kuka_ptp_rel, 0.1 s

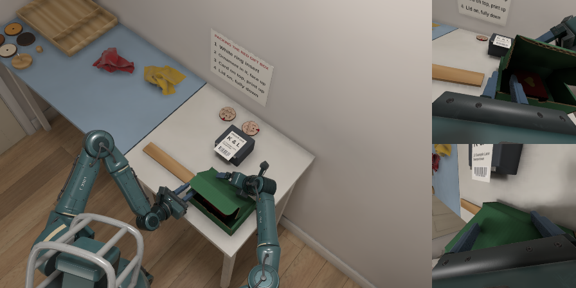R joints 95 17 -98 58 -52 61 8, 602 10 891, 4 63 -77, 40 -72 -57, 110. L joints 116 22 -135 134 -163 88 134, 480 106 893, 95 -2 -31, -1 -100 2, 26. Torso joints 266. Base. Camera 60 -347 2215, 40 33 -85, 66 -76 2

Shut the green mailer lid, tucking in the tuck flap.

R: PTP_REL {A1 0.02, A2 -0.03, A3 0.02, A4 -0.08, A5 0.03, A6 0.07, A7 -0.02}
R: GRIP(110.0)
L: PTP_REL {A1 1.33, A2 -0.06, A3 2.05, A4 1.48, A5 4.46, A6 -0.66, A7 -1.67}
